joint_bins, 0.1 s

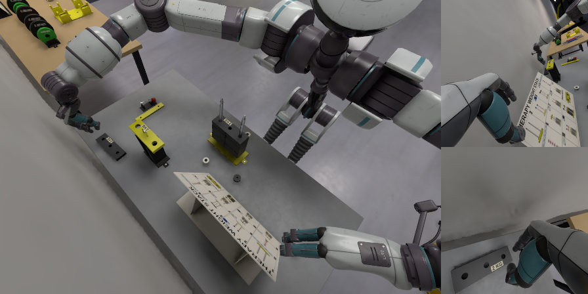R joints 128 60 -120 66 91 -70 54, 768 -637 99, -34 27 -90, 58 -69 -43, 30, tips 25 34 145, 24 95 159, 7 73 136. L joints 150 83 -108 124 114 -46 -15, 596 266 386, 18 -24 -95, -58 76 -30, 66, tips 22 -15 153, 30 -101 154, 5 -102 155. Torso joints 438. Base. Camera 763 141 881, -38 -33 -87, -70 72 3

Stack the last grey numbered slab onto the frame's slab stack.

128 128 128 128 128 128 128 246 128 128 128 129 129 128 128 130 128 128 128 128 128 128 128 128 142 128 128 128 128 128 128 128 128 128 128 128 128 128
